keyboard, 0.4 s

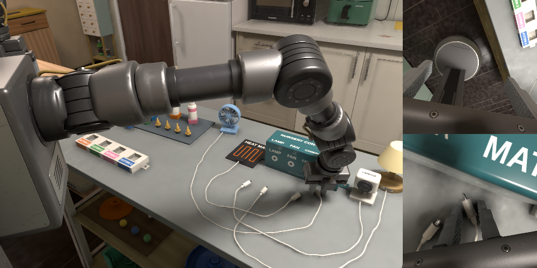R 315 649 720, 1 94 34, 100 0 -4, 25. L -502 299 770, 0 100 0, 96 0 27, 110. Base. Camera 665, -3 52 85, 100 5 0

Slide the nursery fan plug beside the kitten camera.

R> f1 x25
